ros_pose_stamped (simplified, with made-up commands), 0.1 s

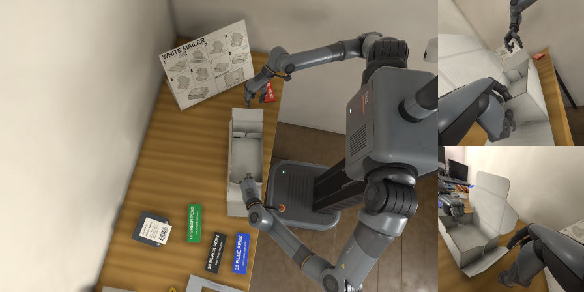R 432 -220 151, -4 36 -93, 86 49 15, 32, tips 17 11 124, 26 75 125, 6 44 75, -13 40 67. L 408 119 37, 12 -38 -92, -44 81 -40, 0, tips 16 -38 106, 24 -53 109, 6 -45 63, -14 -43 56. Base. Camera 487 405 1309, 6 -33 -94, -99 -15 -1
right_pose: {position: {x: 0.4318, y: -0.2195, z: 0.1515}, orientation: {x: -0.484, y: -0.856, z: -0.150, w: 0.107}}
right_gripper: {position: 0.0317}
right_thumb: {thumb_x: 0.0170, thumb_y: 0.0112, thumb_z: 0.1241}
right_index: {index_x: 0.0261, index_y: 0.0748, index_z: 0.1248}
right_middle: {middle_x: 0.0056, middle_y: 0.0439, middle_z: 0.0749}
right_ring: {ring_x: -0.0131, ring_y: 0.0400, ring_z: 0.0665}
left_pose: {position: {x: 0.4078, y: 0.1187, z: 0.0374}, orientation: {x: -0.233, y: 0.951, z: -0.205, w: 0.012}}
left_gripper: {position: 0.0000}
left_thumb: {thumb_x: 0.0158, thumb_y: -0.0382, thumb_z: 0.1060}
left_index: {index_x: 0.0244, index_y: -0.0526, index_z: 0.1090}
left_middle: {middle_x: 0.0056, middle_y: -0.0452, middle_z: 0.0634}
left_ring: {ring_x: -0.0136, ring_y: -0.0426, ring_z: 0.0555}
base: {forward: 0.0000, left: 0.0000, turn_left: 0.000}

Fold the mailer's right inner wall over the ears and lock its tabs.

right_pose: {position: {x: 0.4288, y: -0.2415, z: 0.1455}, orientation: {x: -0.548, y: -0.810, z: -0.166, w: 0.126}}
right_gripper: {position: 0.0308}
right_thumb: {thumb_x: 0.0170, thumb_y: 0.0142, thumb_z: 0.1239}
right_index: {index_x: 0.0263, index_y: 0.0778, index_z: 0.1250}
right_middle: {middle_x: 0.0056, middle_y: 0.0440, middle_z: 0.0748}
right_ring: {ring_x: -0.0132, ring_y: 0.0400, ring_z: 0.0664}
left_pose: {position: {x: 0.4094, y: 0.1196, z: 0.0245}, orientation: {x: -0.236, y: 0.950, z: -0.205, w: 0.000}}
left_thumb: {thumb_x: 0.0214, thumb_y: -0.0585, thumb_z: 0.0944}
left_index: {index_x: 0.0225, index_y: -0.0314, index_z: 0.0922}
left_middle: {middle_x: 0.0056, middle_y: -0.0454, middle_z: 0.0641}
left_ring: {ring_x: -0.0135, ring_y: -0.0425, ring_z: 0.0562}
base: {forward: 0.0001, left: 0.0000, turn_left: 0.000}
